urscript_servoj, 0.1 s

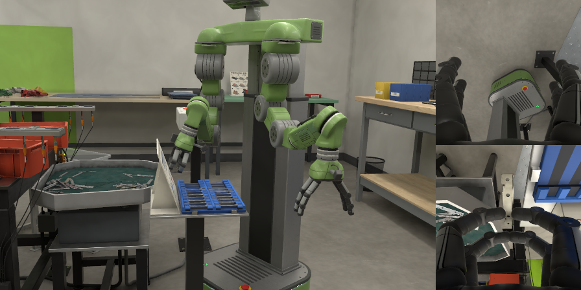R joints -42 -28 44 109 90 157 84, 362 -58 121, 31 -18 -93, 51 86 1, 6, tips 19 -11 131, 18 12 130, -18 7 130, -18 -4 130. L joints 64 -26 78 59 58 -145 140, 245 540 114, 0 0 -100, 83 -56 0, 126, tips 18 74 147, 18 -74 147, -18 -74 147, -18 74 147. Torso joints 534. Base. Camera 1234 1228 514, -63 -75 -18, -77 64 2
servoj([-0.7303, -0.4850, 0.7609, 1.9004, 1.5795, 2.7317, 1.4608]) # right
rq_move(242) # right
set_thumb([0.019, -0.011, 0.131]) # right
set_index([0.018, 0.012, 0.130]) # right
set_middle([-0.018, 0.007, 0.130]) # right
set_ring([-0.018, -0.004, 0.130]) # right
servoj([1.1225, -0.4507, 1.3659, 1.0311, 1.0113, -2.5338, 2.4369]) # left
rq_move(0) # left
set_thumb([0.018, 0.074, 0.147]) # left
set_index([0.018, -0.074, 0.147]) # left
set_middle([-0.018, -0.074, 0.147]) # left
set_ring([-0.018, 0.074, 0.147]) # left
set_torso([0.534])
set_base([0.000, 0.000, 0.0000])

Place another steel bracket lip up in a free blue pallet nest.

servoj([-0.8985, -0.4394, 0.8614, 1.7271, 1.4496, 2.8680, 1.5014]) # right
rq_move(255) # right
set_thumb([0.019, -0.005, 0.128]) # right
set_index([0.018, 0.004, 0.126]) # right
set_middle([-0.018, -0.001, 0.126]) # right
set_ring([-0.018, 0.004, 0.126]) # right
servoj([1.1226, -0.4484, 1.3643, 1.0295, 1.0112, -2.5329, 2.4364]) # left
set_base([0.000, 0.000, -0.0001])
